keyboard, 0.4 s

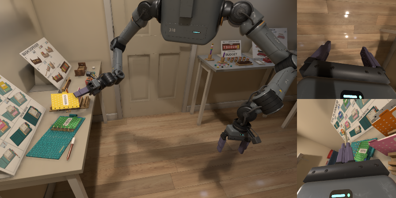R -371 453 716, -66 5 -75, -48 74 47, 2. L 388 615 504, -11 99 -11, -99 -11 0, 94. Base. Camera 1361, 0 55 83, 100 -1 0

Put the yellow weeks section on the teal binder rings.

R> d4 f17 s33 k7 e13 l9 x2
